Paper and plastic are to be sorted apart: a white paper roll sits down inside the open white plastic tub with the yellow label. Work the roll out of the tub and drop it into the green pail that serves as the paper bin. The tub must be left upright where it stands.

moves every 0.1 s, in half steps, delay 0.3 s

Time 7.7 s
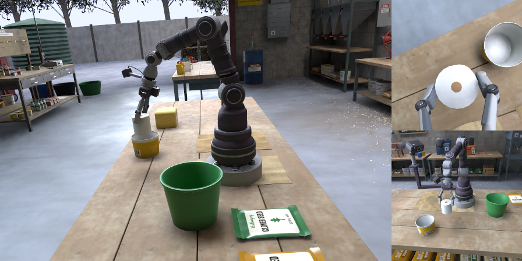C519 R453561476466594506514498599055e509498460

R551494380499458498500
R556494381499458496500
R560496383501458497500
R564498385501458497500
R568500387499458498500
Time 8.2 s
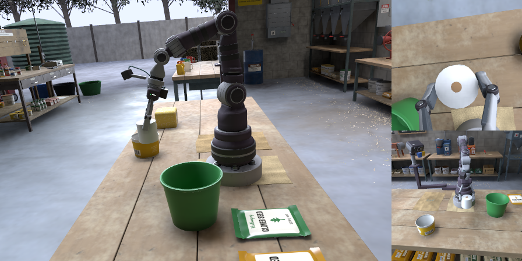C519 R463559447467594495481498598055e522496459

R571502388498460497500
R573504391498460497500
R575504395499458496500
R574504403499458496500
R569504416498460497500
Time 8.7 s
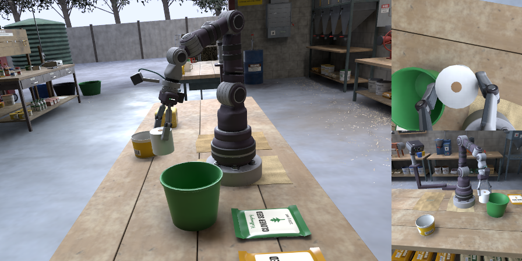C519 R476559425471595487455498589055e524496459

R557506434499466498500
R542504452499474498500
R524502471
hold
hold
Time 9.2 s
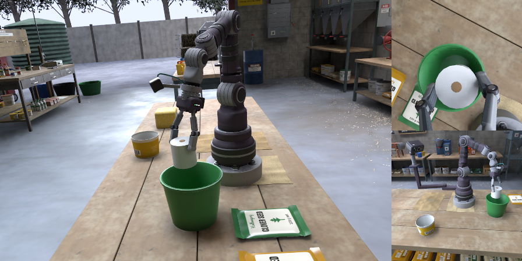C519 R491560406478595480431499572055e522497455

hold
R501522502
R503544501
R504572502
R503588501
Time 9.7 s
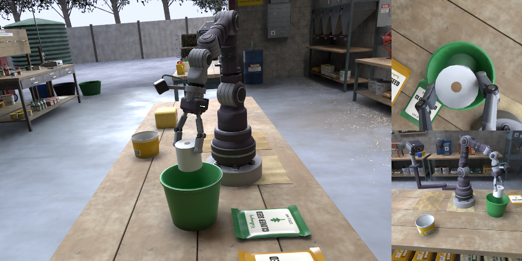C519 R492561404479595478429500570055e521497454

R501598502
R501594502
R501578502
R501558502
R501532502
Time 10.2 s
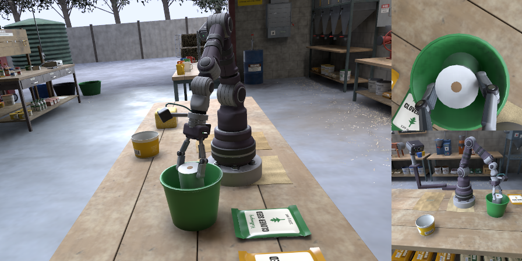C519 R492577404479595479429500570055e516498448

hold
R500502500
hold
hold
R500496500500500500515
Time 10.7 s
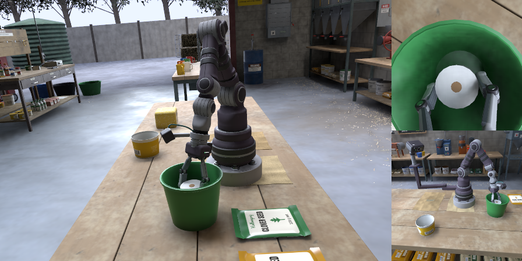C519 R493587405479595479429500570055e510502440

R500492500
R501476502
R502460503
R507432507
R514410513500500500522
R522394521
R528392530
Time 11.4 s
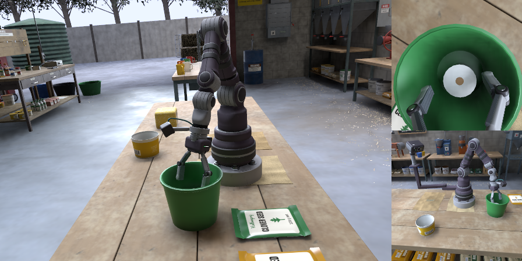C519 R493580405479595478429500570070e514499445

R528406530
R524428527
R516458516
hold
hold
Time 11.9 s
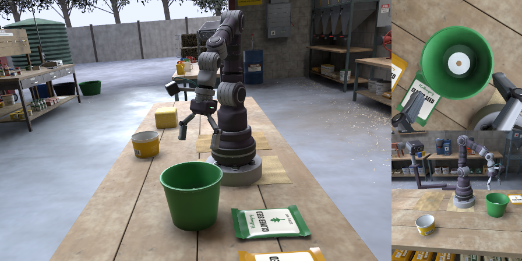C519 R498561410478595478429500570092e525496459

hold
hold
hold
hold
hold
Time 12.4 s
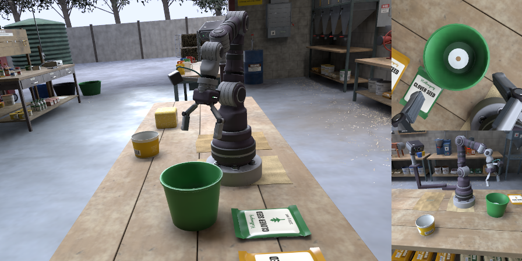C519 R499557411479595478429500570092e529497462

hold
hold
hold
hold
hold
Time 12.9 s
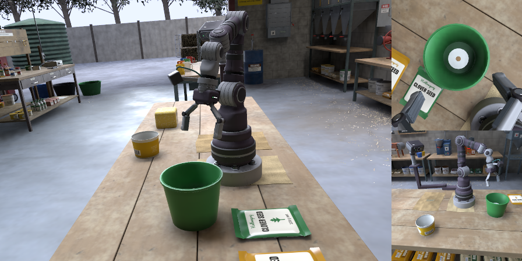C519 R499557411479595478429500570092e529497462

done
